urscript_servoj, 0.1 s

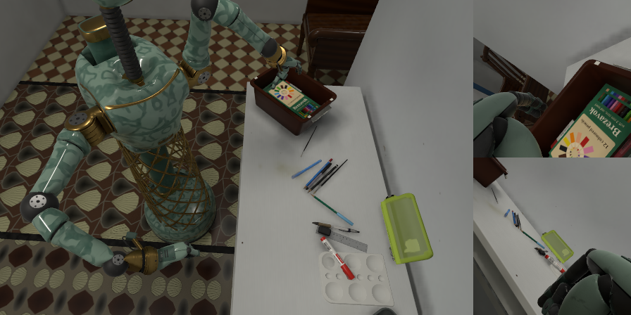R joints 97 54 61 80 -9 -36 -91, 476 -155 827, 20 37 -91, 41 81 42, 0, tips 18 37 68, 14 40 105, 5 36 63. L joints 170 1 -48 127 -51 -24 84, 242 443 937, -3 3 -100, -5 -100 -3, 81, tips 13 22 97, 17 -100 98, 4 -101 99. Torso joints 581. Camera 707 -201 1616, -41 37 -83, 66 75 0
servoj([1.6847, 0.9511, 1.0700, 1.4015, -0.1615, -0.6259, -1.5819]) # right
rq_move(255) # right
set_thumb([0.018, 0.037, 0.068]) # right
set_index([0.014, 0.040, 0.105]) # right
set_middle([0.005, 0.036, 0.063]) # right
servoj([2.9657, 0.0135, -0.8426, 2.2178, -0.8863, -0.4194, 1.4593]) # left
rq_move(0) # left
set_thumb([0.013, 0.022, 0.097]) # left
set_index([0.017, -0.100, 0.098]) # left
set_middle([0.004, -0.101, 0.099]) # left
set_torso([0.581])

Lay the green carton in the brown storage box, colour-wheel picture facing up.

servoj([1.6859, 0.9501, 1.0697, 1.4006, -0.1616, -0.6262, -1.5804]) # right
set_thumb([0.018, 0.038, 0.067]) # right
set_middle([0.005, 0.036, 0.062]) # right
servoj([2.9718, -0.0811, -0.8657, 2.2573, -0.7055, -0.4096, 1.2959]) # left
set_thumb([0.012, 0.022, 0.097]) # left
set_index([0.017, -0.101, 0.097]) # left
